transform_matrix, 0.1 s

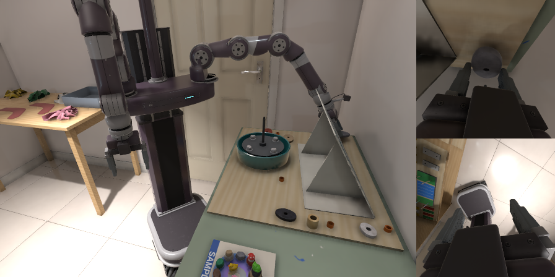R 347 -236 935, 0 0 -100, -17 -98 0, 94. L 441 680 853, 42 32 -85, -61 79 0, 57. Base. Camera 1044 -270 1367, -80 37 -47, 45 89 -6
right matrix: 0.985 -0.174 -0.003 0.347 -0.174 -0.985 -0.002 -0.236 -0.002 0.002 -1.000 0.935; gripper: 0.094
left matrix: -0.673 -0.608 0.422 0.441 -0.516 0.794 0.321 0.680 -0.530 -0.002 -0.848 0.853; gripper: 0.057
base: 0.000 0.000 0.000

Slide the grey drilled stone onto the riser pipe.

right matrix: 0.985 -0.174 -0.002 0.346 -0.174 -0.985 0.000 -0.236 -0.002 0.000 -1.000 0.935
left matrix: -0.718 -0.532 0.449 0.407 -0.452 0.847 0.280 0.670 -0.529 -0.002 -0.849 0.891; gripper: 0.047
